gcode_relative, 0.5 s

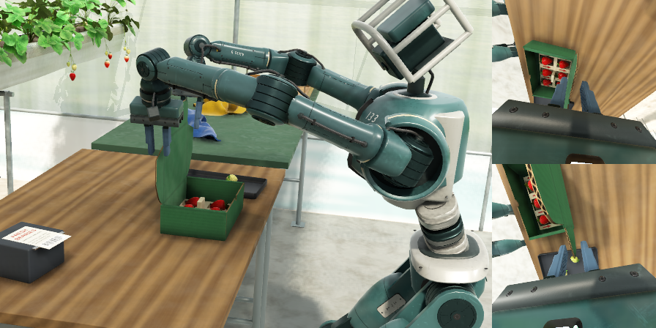R 600 -142 212, 0 24 -97, 100 0 0, 26. L 595 154 218, 1 -25 -97, 100 1 0, 26. Base. Camera 150 1633 643, 15 -95 -28, -98 -18 5

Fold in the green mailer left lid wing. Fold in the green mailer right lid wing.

T1 G91 G1 X-0.3 Y6.0 Z-22.7 A0.0 B-0.3 C0.1 S18.5
T2 G91 G1 X0.0 Y-5.2 Z-22.6 A-0.2 B0.0 C-0.3 S15.9
